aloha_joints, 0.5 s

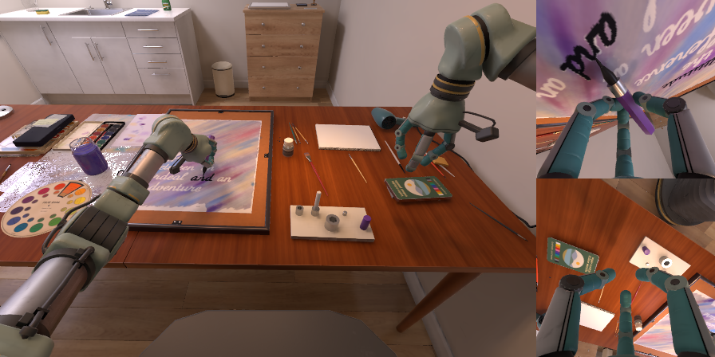R joints 103 48 -88 86 -128 128 85, 536 -325 980, 0 0 -100, 5 100 0, 34, tips 0 -25 146, 22 13 147, -22 13 147. L joints 60 19 -38 61 60 -79 -59, 772 201 813, 63 -15 -77, 23 97 0, 10, tips 0 20 146, 5 -8 143, -7 -8 143. Torso joints 267. Base. Head 0 42. Camera 110 -1 1309, 74 0 -67, 0 -100 0
[1.053, 0.329, -0.663, 1.062, 1.046, -1.373, -1.028, 0.07, 0.000, 0.020, 0.146, 0.005, -0.008, 0.143, -0.007, -0.008, 0.143, 1.803, 0.842, -1.534, 1.493, -2.231, 2.233, 1.488, 0.24, 0.000, -0.025, 0.146, 0.022, 0.013, 0.147, -0.022, 0.013, 0.147, 0.267, 0.000, 0.000, 0.000, -0.001, 0.732]

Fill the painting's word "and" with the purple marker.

[1.053, 0.341, -0.658, 1.062, 1.056, -1.371, -1.042, 0.00, 0.000, -0.003, 0.133, -0.010, 0.007, 0.130, 0.009, 0.004, 0.131, 1.803, 0.842, -1.534, 1.493, -2.231, 2.233, 1.488, 0.24, 0.000, -0.025, 0.146, 0.021, 0.013, 0.147, -0.021, 0.013, 0.147, 0.267, 0.000, 0.000, 0.000, -0.001, 0.732]
